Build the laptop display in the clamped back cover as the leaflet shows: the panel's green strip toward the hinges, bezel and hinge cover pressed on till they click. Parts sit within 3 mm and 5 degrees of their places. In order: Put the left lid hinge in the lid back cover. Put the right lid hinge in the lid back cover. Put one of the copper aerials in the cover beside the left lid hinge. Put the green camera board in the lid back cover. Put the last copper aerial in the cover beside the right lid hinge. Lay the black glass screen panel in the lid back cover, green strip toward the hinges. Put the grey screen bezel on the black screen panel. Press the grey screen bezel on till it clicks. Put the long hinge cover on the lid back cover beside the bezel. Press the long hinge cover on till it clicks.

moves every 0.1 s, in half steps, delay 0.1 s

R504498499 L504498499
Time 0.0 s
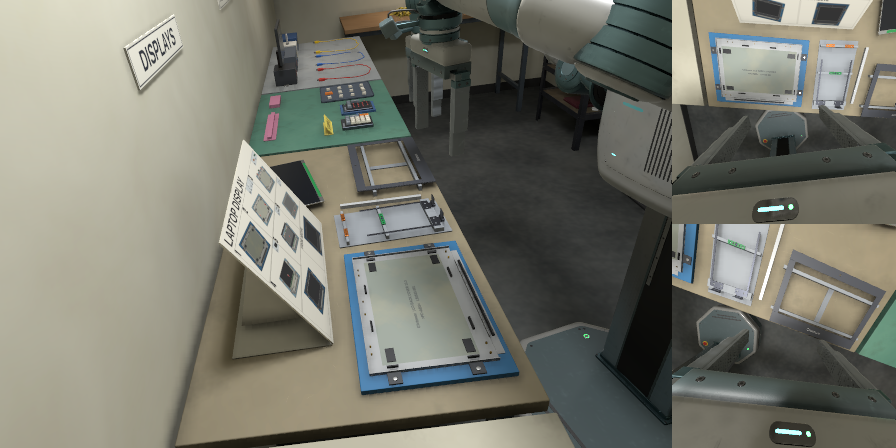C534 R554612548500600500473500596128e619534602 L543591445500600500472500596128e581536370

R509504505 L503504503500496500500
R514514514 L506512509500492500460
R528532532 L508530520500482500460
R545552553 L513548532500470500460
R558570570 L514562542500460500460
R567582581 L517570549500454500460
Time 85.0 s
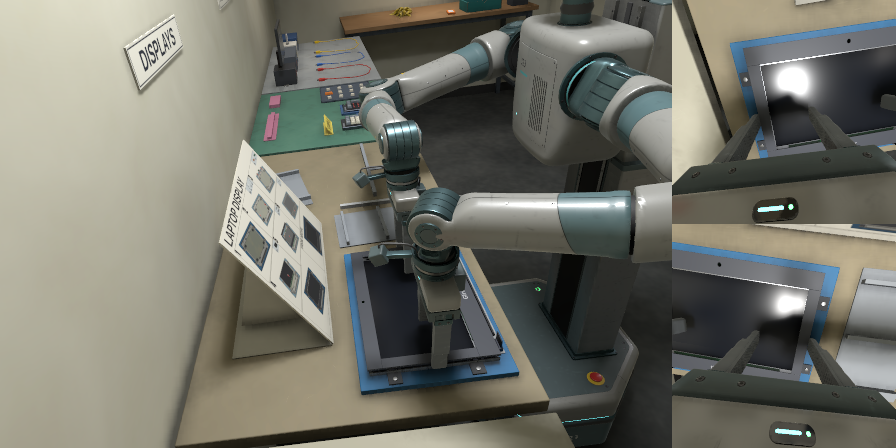C534 R527660447500600493494507600091e525601537 L531660387499600508494492599090e610579353

R504510499 L502510509
hold
L501504506
R502500498
hold
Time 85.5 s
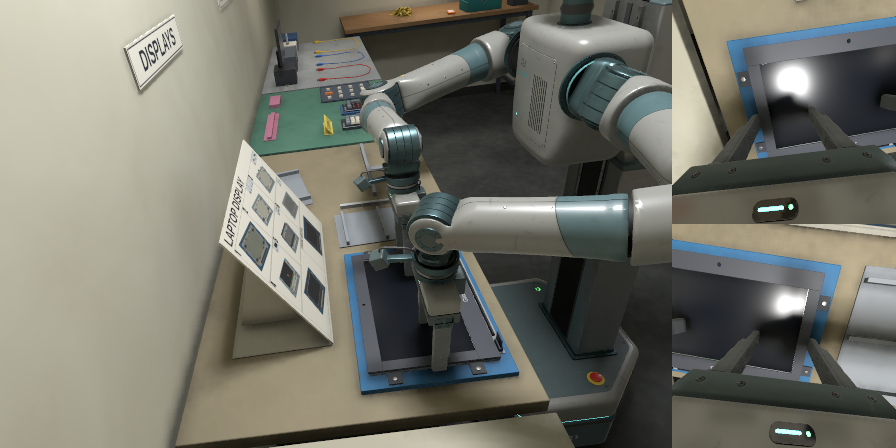C534 R527662447501600493494507600091e525602537 L531662387500600508494492599090e610579353

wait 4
R502498500 L503496505
R504496503 L502496502
R503494505 L502492498
R502490509 L503488496
R500482510500500500500 L503482495500500500500
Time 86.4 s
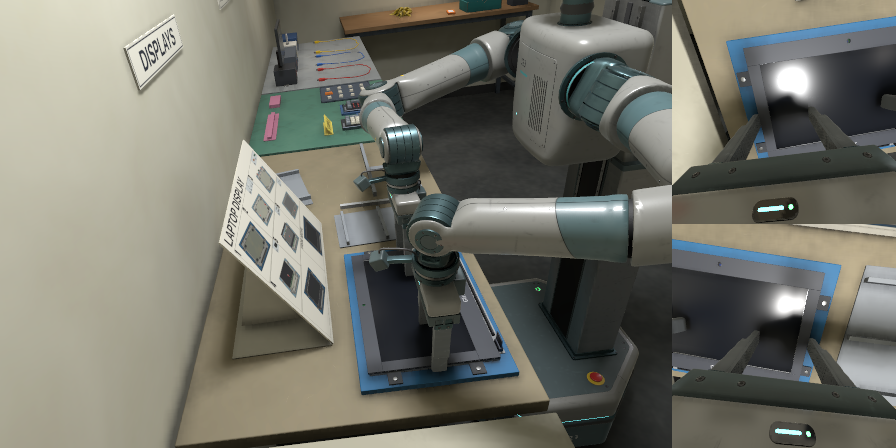C534 R527662447500600492493508599090e525602538 L531662387500600509494491599090e610580353

R500478512502500500500 L502478492496498499500
R498480518508500502500 L501482486492498500500
R497488524512500500500 L498486479488500500500
R496494528512500500500 L499492475488500500500
R494498529512500500460 L497496473488500500460
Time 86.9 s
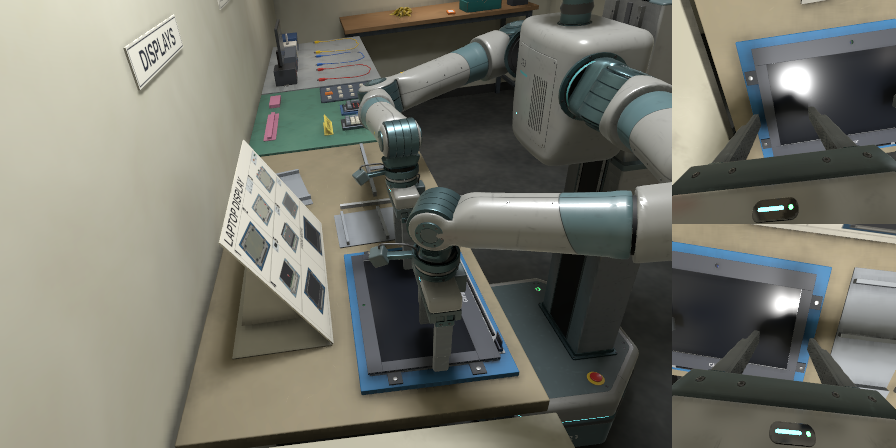C534 R527659450500600496493504600090e524600538 L531659385500600505493495600090e610579353

R494498529508500502460 L499498473492500500460
R494498527506500501460 L499498473494500499460
R495502524502500500460 L498502477496500499460
R498506520502500500460 L499506484498500500462
R499514514 L500514492
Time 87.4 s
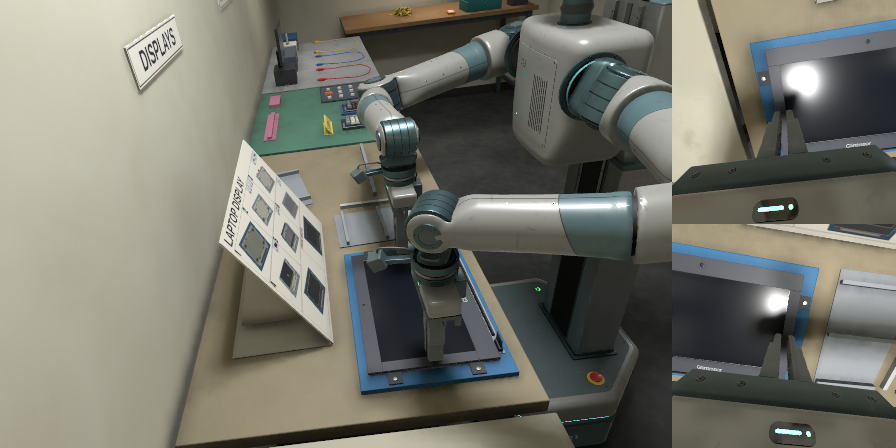C534 R525659455500600500493500600000e524599539 L530659379500600500493500600000e610579353

R500518508 L501520496
R501520504 L502520498
R502518502 L502520500e491496502
R502516502 L502516502
R502518502 L502520502
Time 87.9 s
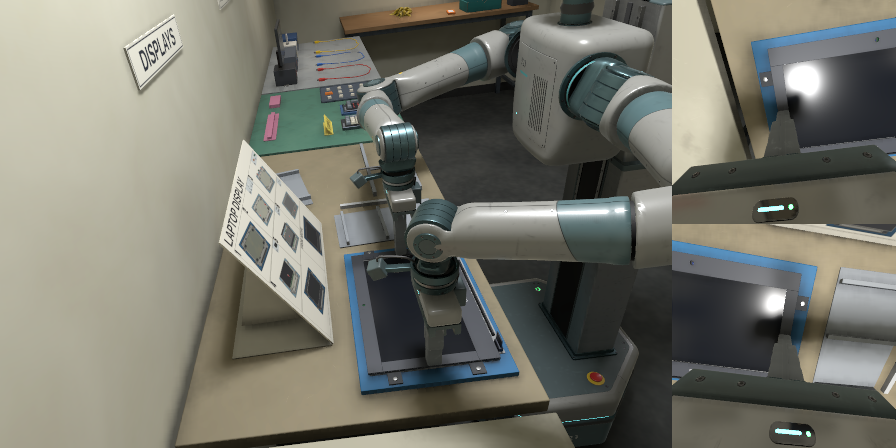C534 R525662456500600500493500600000e524601541 L530662378500600500493500600000e610580353

R502520502 L502522502
R502520502 L502522502
L502524502
hold
hold
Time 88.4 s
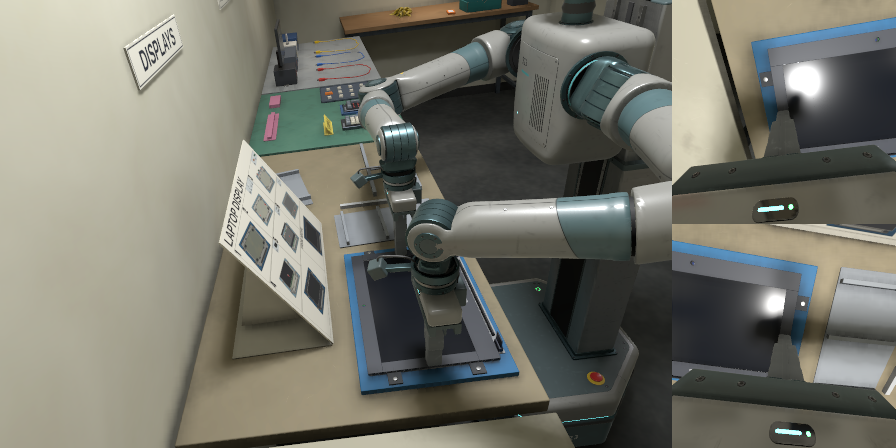C534 R525662456499600500493500600000e524602540 L530662378500600499493501600000e609579354

hold
R502514502 L502516502
R502506502e500496500 L502508502
R502488502 L502492502
R501468504 L502472502
R502446513 L502448511
R503428527498500500540 L503428525500500502530
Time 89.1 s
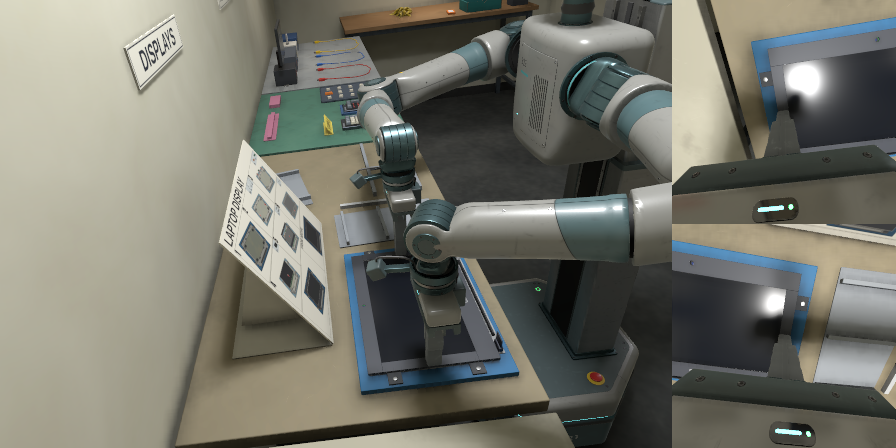C534 R525662456500600501494499600000e524601540 L530662378501600500493500600000e609579354

R503434564498500500540 L504434560
R500452604500500500540 L503454598
R495470636500502500540e467492622 L500478633
R494480654500500500540e468476640 L498490651
R494484660e473464654 L499496659e410462531
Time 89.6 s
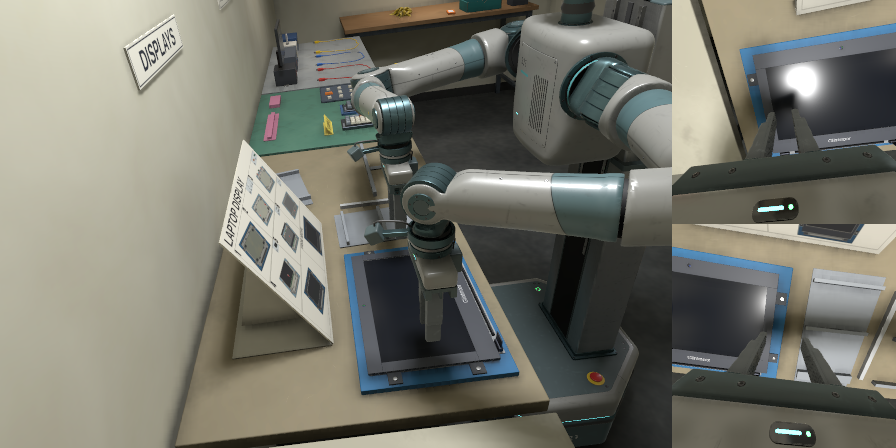C534 R525651468500600500494500600079e519596552 L530652390500600500493500600030e606576354

R498486663e483466658 L500498661e400458539
R497486665 L502498664e393456546
R499486665 L502498664e385458556
R497486665 L501500666
R497486665 L500498663
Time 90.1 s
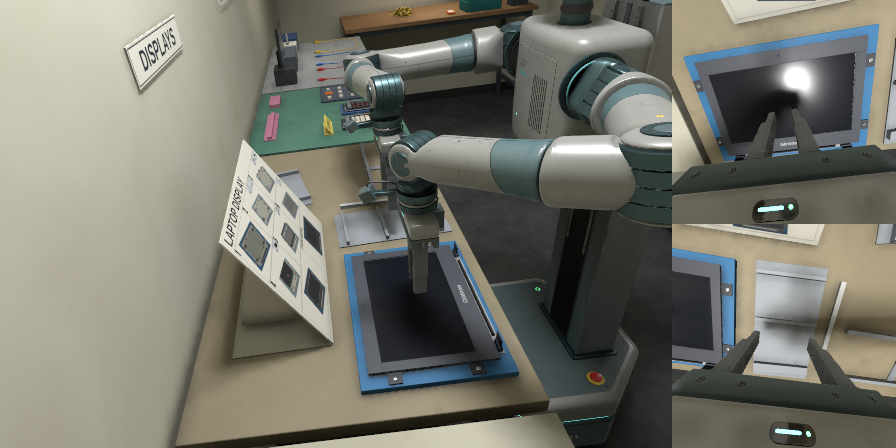C534 R523649497499600499493501600090e516591582 L529652419500600499493501600030e588568361

R497486665502502498500 L499498665e376470581
R495486664 L500500663e373472595
R497486665 L499498665e375472603
R497486665 L500500663e377474616
R498486663 L500498663e383478623
